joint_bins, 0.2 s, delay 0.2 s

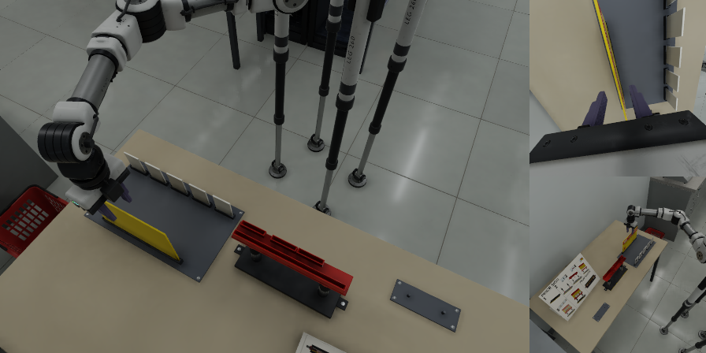R joints 21 94 -91 67 -86 91 -64, 861 146 191, 0 1 -100, -93 -36 0, 40. Torso joints 667. Base. Camera 833 645 869, -33 -43 -84, -76 64 -3

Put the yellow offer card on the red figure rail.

128 128 128 128 128 128 128 94 128 128 128 128
